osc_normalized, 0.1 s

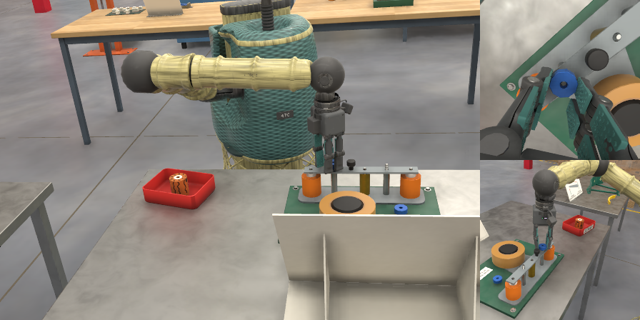R 727 -30 103, 0 0 -100, 98 18 0, 31. Camera 1928 -448 754, -89 14 -44, 20 97 -10

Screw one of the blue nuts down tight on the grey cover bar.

[-0.015, 0.003, 0.006, -0.012, -0.002, -0.308, 0.63]
